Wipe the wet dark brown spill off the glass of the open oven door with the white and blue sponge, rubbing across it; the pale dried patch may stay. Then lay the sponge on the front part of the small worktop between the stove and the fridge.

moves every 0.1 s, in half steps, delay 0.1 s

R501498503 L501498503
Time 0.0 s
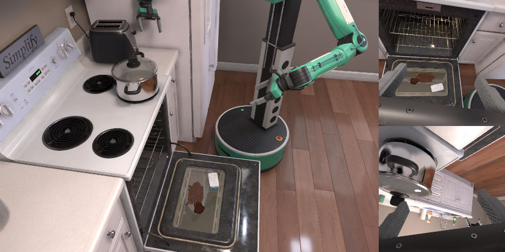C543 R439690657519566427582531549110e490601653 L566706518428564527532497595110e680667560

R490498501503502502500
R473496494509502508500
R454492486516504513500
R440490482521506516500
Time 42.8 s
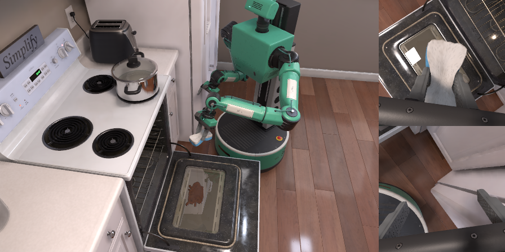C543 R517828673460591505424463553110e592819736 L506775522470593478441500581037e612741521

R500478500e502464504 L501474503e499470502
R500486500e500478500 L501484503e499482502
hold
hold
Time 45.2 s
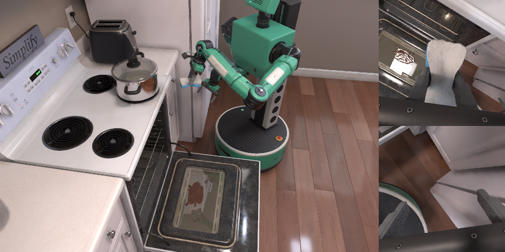C543 R517824673460591505424463553110e593812737 L492736596462592494484500599037e574721537

L463464603499520502500
L452472600501522503500
L443480597501522503500
L435486594501522503500
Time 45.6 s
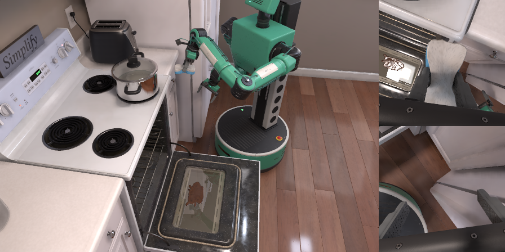C543 R517824673460591505424463553110e593812737 L483729618461592500500500600037e559715550

L428496587501520503500
L421502582501520503500
L418506580501520503500
L416506579502520504500
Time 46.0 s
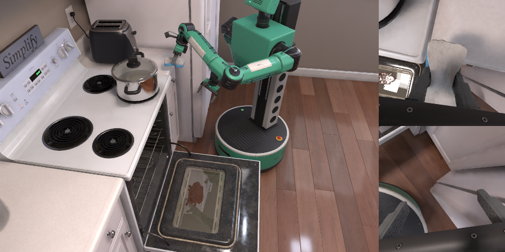C543 R517824673460591505424463553110e593812737 L467729637461592506515500599037e547712567

L416508576502520504500
L418510573501520506500
L424516567499518504500
L435524555501514503500
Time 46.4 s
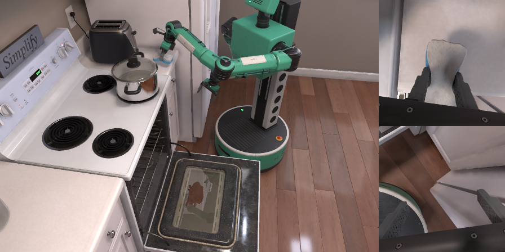C543 R517824674460591505424463553110e593812737 L449731653461591512529500596037e539711587

L456536533501508503500
L477542513
L487540501
L492534502e501514503
